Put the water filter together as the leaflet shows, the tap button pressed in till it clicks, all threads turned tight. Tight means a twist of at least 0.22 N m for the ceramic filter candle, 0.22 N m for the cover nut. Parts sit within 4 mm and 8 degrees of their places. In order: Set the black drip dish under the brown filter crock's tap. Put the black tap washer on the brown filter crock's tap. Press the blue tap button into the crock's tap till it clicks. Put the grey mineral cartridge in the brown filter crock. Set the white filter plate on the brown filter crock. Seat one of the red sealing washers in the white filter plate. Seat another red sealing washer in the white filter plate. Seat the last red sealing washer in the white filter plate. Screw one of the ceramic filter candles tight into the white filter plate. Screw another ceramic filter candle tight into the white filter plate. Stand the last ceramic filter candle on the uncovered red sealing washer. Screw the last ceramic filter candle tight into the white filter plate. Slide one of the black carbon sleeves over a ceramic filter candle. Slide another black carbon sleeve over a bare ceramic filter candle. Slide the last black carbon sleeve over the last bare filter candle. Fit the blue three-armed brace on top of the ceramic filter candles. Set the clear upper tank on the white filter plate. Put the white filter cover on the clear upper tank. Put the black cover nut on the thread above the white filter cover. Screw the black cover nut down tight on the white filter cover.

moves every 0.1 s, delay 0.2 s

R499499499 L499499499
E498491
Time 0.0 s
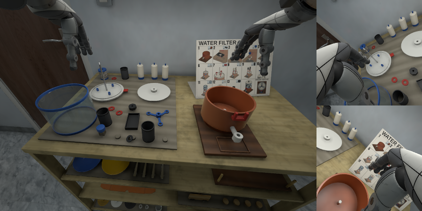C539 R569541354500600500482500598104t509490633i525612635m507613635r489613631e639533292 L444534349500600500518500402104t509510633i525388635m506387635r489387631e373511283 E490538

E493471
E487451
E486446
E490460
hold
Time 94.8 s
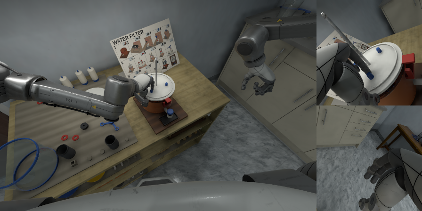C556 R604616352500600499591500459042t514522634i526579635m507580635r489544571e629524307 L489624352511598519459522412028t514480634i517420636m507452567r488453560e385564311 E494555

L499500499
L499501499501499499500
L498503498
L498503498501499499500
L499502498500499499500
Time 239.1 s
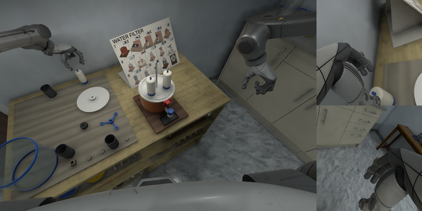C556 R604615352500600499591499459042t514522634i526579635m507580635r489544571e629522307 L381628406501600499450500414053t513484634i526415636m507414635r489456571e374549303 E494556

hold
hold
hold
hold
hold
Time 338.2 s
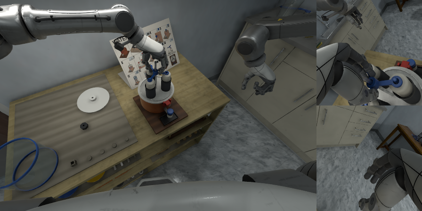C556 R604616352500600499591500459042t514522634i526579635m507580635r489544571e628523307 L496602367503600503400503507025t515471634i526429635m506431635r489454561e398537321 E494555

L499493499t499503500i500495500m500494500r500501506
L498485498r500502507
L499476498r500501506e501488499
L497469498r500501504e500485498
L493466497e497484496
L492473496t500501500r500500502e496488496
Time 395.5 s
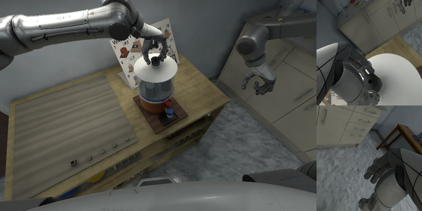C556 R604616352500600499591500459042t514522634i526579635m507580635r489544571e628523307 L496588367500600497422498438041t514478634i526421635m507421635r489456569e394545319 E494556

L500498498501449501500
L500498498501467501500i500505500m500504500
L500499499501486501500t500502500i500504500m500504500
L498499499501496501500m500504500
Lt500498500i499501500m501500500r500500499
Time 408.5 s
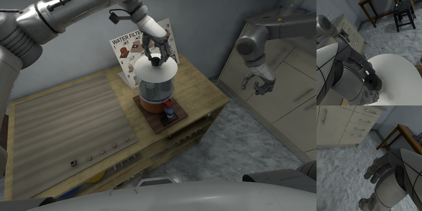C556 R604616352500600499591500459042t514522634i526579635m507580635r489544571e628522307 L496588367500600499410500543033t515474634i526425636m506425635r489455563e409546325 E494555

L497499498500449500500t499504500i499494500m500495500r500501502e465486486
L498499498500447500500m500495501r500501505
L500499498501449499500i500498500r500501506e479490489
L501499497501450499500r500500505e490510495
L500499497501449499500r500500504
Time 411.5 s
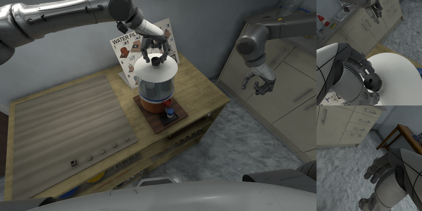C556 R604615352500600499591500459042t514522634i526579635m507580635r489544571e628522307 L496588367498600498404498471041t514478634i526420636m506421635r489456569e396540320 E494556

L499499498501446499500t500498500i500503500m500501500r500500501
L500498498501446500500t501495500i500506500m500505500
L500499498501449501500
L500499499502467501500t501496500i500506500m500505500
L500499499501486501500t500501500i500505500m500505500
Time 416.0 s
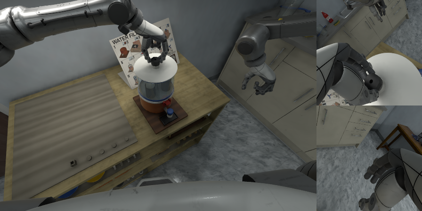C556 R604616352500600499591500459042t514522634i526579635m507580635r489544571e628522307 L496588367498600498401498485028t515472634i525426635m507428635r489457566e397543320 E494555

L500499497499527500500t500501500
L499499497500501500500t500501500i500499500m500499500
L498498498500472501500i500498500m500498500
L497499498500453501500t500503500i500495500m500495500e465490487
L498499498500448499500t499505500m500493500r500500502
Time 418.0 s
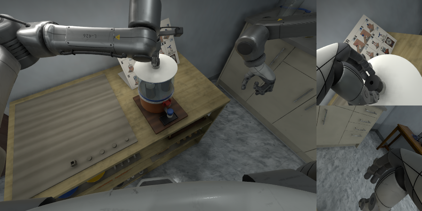C556 R604616352500600499591500459042t514522634i526579635m507580635r489544571e628523307 L496588367502600500502500400032t514475634i525426636m507427635r489457569e407546325 E494555

L499499499500543500500t501489498r500500497e469499488
L499499499500553499500t501488497i499507498r500499497
L499499498500555499500t501486497i499508498m500506498r500499497
L499500499500554499500t501485497i498509498r500499497
L499499499500552499500t501486497m500508498
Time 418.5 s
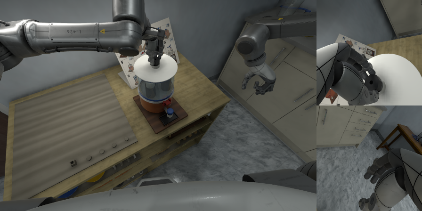C556 R604615352500600499591500459042t514522634i526579635m507580635r489544571e628523307 L496587367500600498451499413030t515474634i526427636m507427635r489456565e397545321 E494556

L499499499499551499500t501486497r500499498
L499499499499552499500t501488497i499509498m500506498
L499499499499553499500t500495499i500504499m500503499r500499500
L499499498499553499500t500501500i500500499m500500499r500501501
L499499498499538500500i500499500
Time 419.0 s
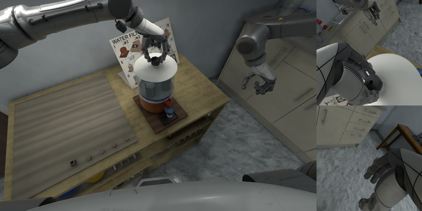C556 R604615352500600499591500459042t514522634i526579635m507580635r489544571e628523307 L496587367499600499400499494030t515473634i526426636m507427635r489455561e398543321 E494556

Lt500501500m500500499
L498499498500486501500t500501500i500499500m500499500
L498499498500461500500t500502500i500498500m500498500e468492489
L497499498500450500500t499505500i499493500m500494501r500500502
L498498498501448500500t499504500i499495500r500501505
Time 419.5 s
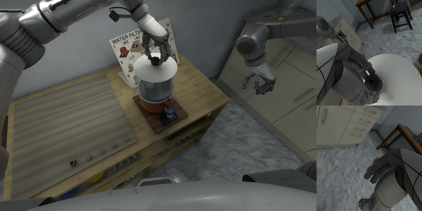C556 R604615352500600499591500459042t514522634i526579635m507580635r489544571e628522306 L496587367498600498407499537034t514475634i526424636m507425635r489456562e407546325 E494555

L500499498501448499500r500501506e478497489
L501499497501448498500i500501500m500499500r500501506e489517495
L500500497501447499500r500500504
L499500498501446499500t500499500i500502500m500501500r500500503
L500498499501446500500t501496500i500505500m500504500
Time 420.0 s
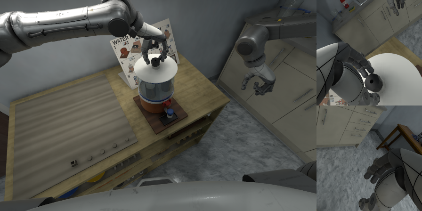C556 R604616352500600499591500459042t514522634i526579635m507580635r489544571e628523307 L496588367500600497417498444044t514479634i525419636m507419636r489457568e394544319 E494555

L500498498501445500500t501495500i500507500m500505500
L501499498501458500500i500507500m500505500
L501499499501480501500t501496500i500505499m500505500
L499499499501508501500t500501500m500501500
L498499499501535501500t500494499i500504499m500502499r500500499
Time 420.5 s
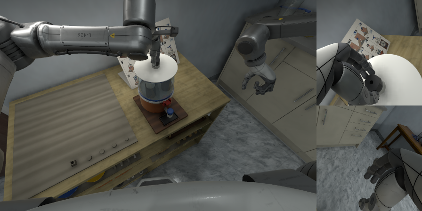C556 R604615352500600499591500459042t514522634i526579635m507580635r489544571e628523307 L496587367503600499497499400034t514475634i525426636m507424635r489457571e405546324 E494556

L498499499500550500500t501488497i499506499m500504498r500500497e468497486
L499499498500554499500t501484496i499509498m500506497
L499499498500554499500t501486497r500500497
L499499499500553499500t501487497i499512497m500506498r500500497
L499499499500552499500t500487497r500500497
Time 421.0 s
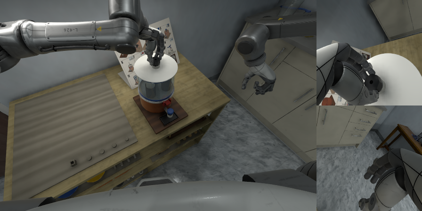C556 R604615352500600499591500459042t514522634i526579635m507580635r489544571e629523307 L496587367500600498440499420029t515473634i526427636m507428634r489457569e396545320 E494556

L499499498499552499500t500487497r500499497
L499498498499552499500t500493499i499506499m500503500r500500499
L499499498499553499500t500499500i500501500m500501500r500500502
L499498497499545500500t500501500i500499500m500499500
L499498497499525500500
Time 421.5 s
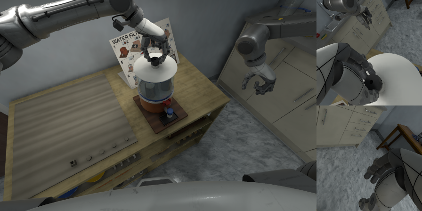C556 R604615352500600499591500459042t514522634i526579635m507580635r489544571e628523307 L496587367499600499400499506029t515472634i526427636m507428635r489456564e400544322 E494556

L499499498500498500500t500501499i500500499m500499499
L498499498500470501500t500501500i500499500
L497499498500453501500t499504500i500496500m500496500
L498498499500447500500t499505500i499493500m500495500r500500502
L499499499501447499500i499495500m500495501r500500503
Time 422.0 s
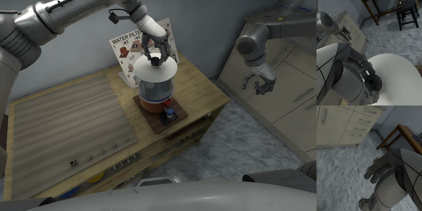C556 R604615351500600499591500459042t514522634i526579635m507580635r489544571e628523307 L496587367498600498404499527033t515474633i526425635m507426634r489456567e405546324 E494555

L501499498501448499500m500496501r500500503e485505493
L501499497501448499500t500500501m500498501r500500502
L500499498501447499500i500501500r500500502
L500499498502446499500t500498501i500503500m500503500
L500499498502445500500t501495500i500506500m500505500
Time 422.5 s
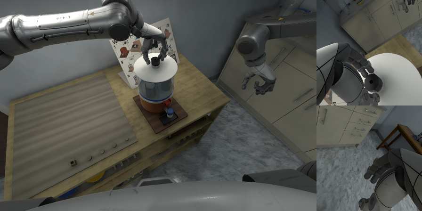C556 R604615352500600499591500459042t514522634i526579635m507580635r489544571e628523307 L496587367499600497424498435044t514479634i525419636m507419635r489457570e394544319 E494556

L500498498501451500500t501494500i500506500m500505500
L501498498501471500500t501495500i500506500m500505500
L500498499501489501500t500500499i500505500m500505500
L499499499t500496499i500502499m500501499r500500499
Lt501490498i500503499m500502499r500500497
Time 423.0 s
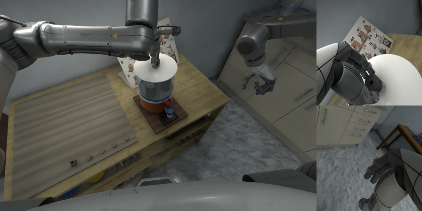C556 R604615352500600499591500459042t514522634i526579635m507580635r489544571e628523307 L496587367502600499500499400034t514476635i525425636m507425635r489457571e406546325 E494555

Lt501484497i499505498m499504498
Lt501484497r500500497
L499499499500507500500t501484496i499507498m500505498r500500497
L499499500500527499500t501485496r500500497
L499499500500546499500t501485496r500500497
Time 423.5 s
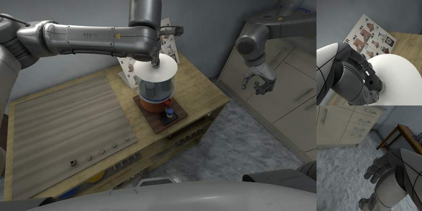C556 R604615352500600499591500459042t514522634i526579635m507580635r489544571e628523307 L496587367501600499502499400031t515474634i526427635m506427635r489457568e408546325 E494556

L499499499500554499500t501485497r500499497
L499499499500554499500t501485497r500499497
L499499499500553499500t501486497r500499497
L499499500500552499500t500486497
L500499500500552498500t500487497r500499498
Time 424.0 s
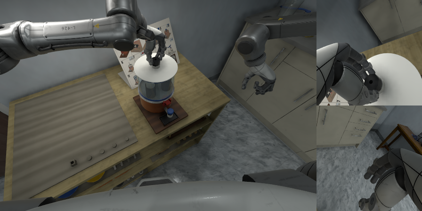C556 R604615352500600499591500459042t514522634i526579635m507580635r489544571e629523307 L496588367499600498431498428030t515473634i526426635m507427634r489456563e395546320 E494556

L500499499499553498500t500490498i499506499m500504499
L499499499499554499500t500496500i500502500m500501500r500500501
L500499497499551499500t500501500i501500500m500499500
L500498496499532499500t500503500i500500499m500498500
L499498496500511500500m500498500
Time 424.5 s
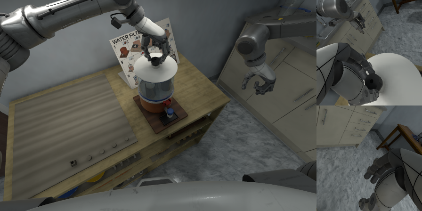C556 R604615352500600499591500459042t514522634i526579635m507580635r489544571e628523307 L496588367499600499402499519029t515471634i526425636m507428634r489455561e403546323 E494556

Lt500501500i500499500m500498500
Lt500502500i500497500m500497500
Lt499504500i500496500m500495500r500501502
Lr500501505
L500500500i500498501m500497501r500501506
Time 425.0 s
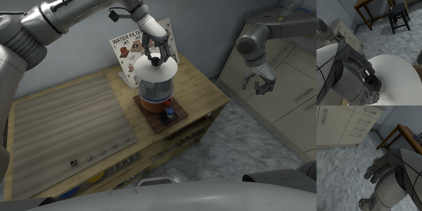C556 R604615352500600500591500459042t514522634i526579635m507580635r489544571e628523307 L496587367499600499411500545035t514475634i526424635m507424634r489455562e410548326 E494556

L500499500r500501506
hold
Li500499500
Lr500500501
hold
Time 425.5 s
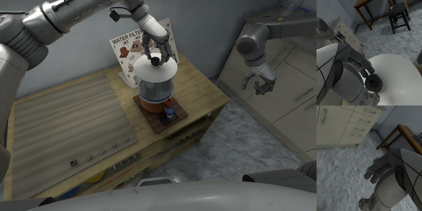C556 R604615352500600499591500459042t514522634i526579635m507580635r489544571e628523307 L497587367499600498411500545043t514479634i526420636m507419635r489457570e411547326 E494555

L498500498
L497500496
L497499496500490500500e491498497
L499499497500472500500e475493491
L498499498500459500500
L498499498500455500500
L499498498501455499500
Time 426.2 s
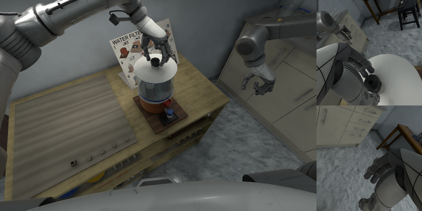C556 R604616352500600499591500459042t514522634i526579635m507580635r489544571e628523307 L496588366499600498404499527043t514479634i526419636m507419635r489457571e405546324 E494555

L500499498501455499500
L500499498501465499500t501497500i500504500m500504500
L500499498501483499500t501493500i500508500m500507500
Lt502490500i500511500m500510500
Lt501494500i500506500m500505500
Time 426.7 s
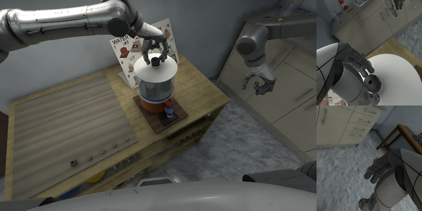C556 R604616352500600499591500459042t514522634i526579635m507580635r489544571e628523307 L496588367500600498413499450042t514478634i526420636m507420635r489457571e394541319 E494556

L498500499500508500500t500500499i499502500m500501500
L498500499500522500500t501490497i499506498m500505497r500500499
L499500498500531500500t502480495i498511497m500510496r500500497
L499500498500534500500t502474492i498515495m500514495
L499499499500535499500t502475492i498513496r500500497
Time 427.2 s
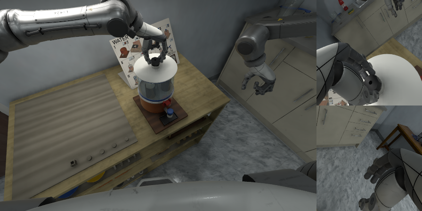C556 R604616352500600499591500459042t514522634i526579635m507580635r489544571e628523307 L496588367500600498408499460031t515473634i526426636m507425636r489457571e394541319 E494556

L499499500500535499500t502475492i498514496r500500497
L499499500500535500500t502475492r500500497
L500499499500535500500t502476492m500514495r500499497
L500499499499527500500t502476492r500499497
L500499499499514500500t501476492r500499497
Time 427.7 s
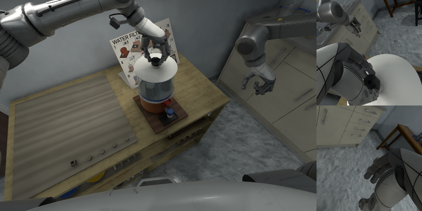C556 R604616352500600499591500459042t514522634i526579635m507580635r489544571e628523307 L496588367499600499403500522028t515471633i526428635m507426635r489457566e403545323 E494555

Lt501476493m500514495r500499497
Lt501476493
Lt501476492r500499499
Lt501476492r500498499
Lt501476492
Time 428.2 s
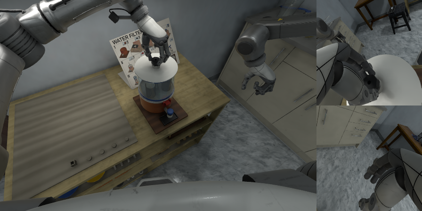C556 R604616352500600499591500459042t514522634i526579635m507580635r489544571e628523307 L496588367499600498410500545027t515471634i525428635m506426635r489455561e409546326 E494556

L498499496t501476492
Lt501476492
Lt501476492
Lt500476492
Lt500476492
L499499498500500500500t500476492
Lt500476492
Lt500476492
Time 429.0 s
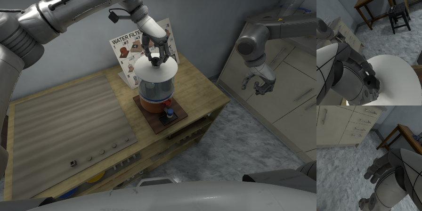C556 R604616351500600499591500459042t514522634i526579635m507580635r489544571e628523307 L496588366499600498411500545027t515471634i525429635m506426635r489453560e409546325 E494556

Lt500476492
L499499498500500500500t500476492
Lt499476492
Lt499476492
Lt499476492
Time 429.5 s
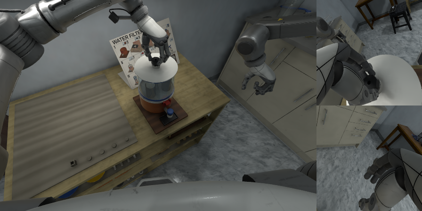C556 R604616352500600499591500459042t514522634i526579635m507580635r489544571e628523307 L496588366499600498410500543027t515471634i525429635m506426635r489453560e409546325 E494555

Lt499476492
Lt499488497i499506498m500507498
Lt500499500i500501500m500501500
Lt500501500i500499500m500499500
hold
Lt500500499i500499500m500499500
Lt500501500i500499500m500499500
Lt499504500i500495500m500495500
L499499499t499507501i500493500m501493500r500502505
Lm501496500
Lt500503500r500501506
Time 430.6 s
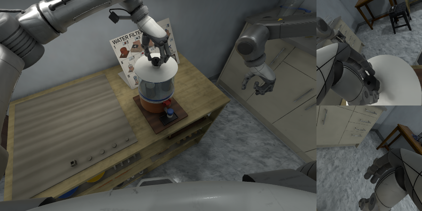C556 R604616352500600499591500459042t514522634i526579635m507580635r489544571e628523307 L496588366499600498410500544036t514475634i526424636m506421636r489453560e409546326 E494555

Lm500501500r500501506
Lr500501505
Lr500501504
hold
hold
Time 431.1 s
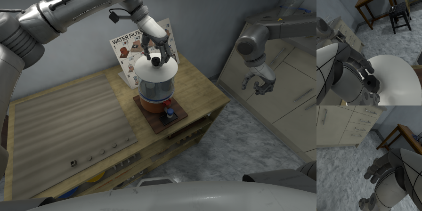C556 R604616352500600499591500459042t514522634i526579635m507580635r489544571e628523307 L496588366499600498410500544044t514479634i526420636m507419636r489456570e409546326 E494555

hold
Lt500501500i500499500m500499500
L498495498500501500500
L498490496501502500500t500502500i500498500
L500484489t499505500i500495500m500496500
L503481481500501500500t499508500i500492500m500492500
L505483468t498510500i500490500m500490500
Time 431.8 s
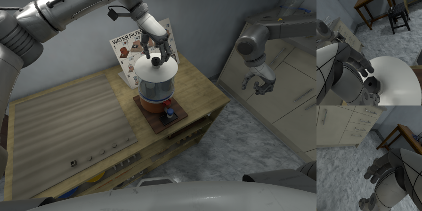C556 R604616352500600499591500459042t514522634i526579635m507580635r489544571e628523307 L496585365499600499411500545046t513481634i526418636m507418636r489456571e409545325 E494556

L505487457t499508500i500492500m500491500e487493495
L498491449i500495500e477494490
L490494445e473497488
L478496447e466498483
L467497452
